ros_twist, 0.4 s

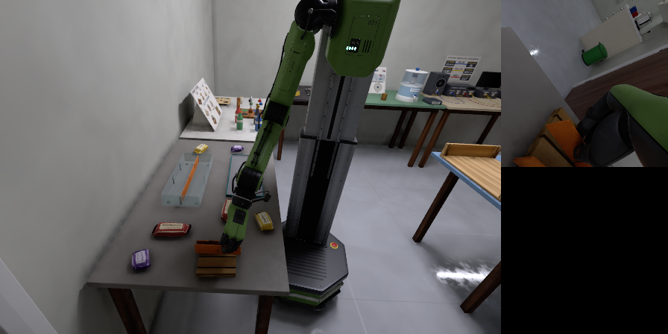R 553 -316 819, 9 -40 -91, 97 23 0, 0, tips 15 38 124, 24 54 125, 7 53 126, -10 41 60. Base. Camera 1046 -163 1433, -84 -15 -53, -21 98 5

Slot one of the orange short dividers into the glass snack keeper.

twist: {linear: {x: -0.117, y: -0.099, z: 0.082}, angular: {x: -0.05, y: -0.23, z: -0.12}}
gripper: {position: 0.000}
thumb: {thumb_x: 0.000, thumb_y: 0.000, thumb_z: 0.000}
index: {index_x: 0.000, index_y: 0.000, index_z: 0.000}
middle: {middle_x: 0.000, middle_y: 0.000, middle_z: 0.000}
ring: {ring_x: 0.000, ring_y: 0.000, ring_z: 0.000}
cmd_vel: {linear: {x: 0.000, y: 0.000}, angular: {z: 0.000}}
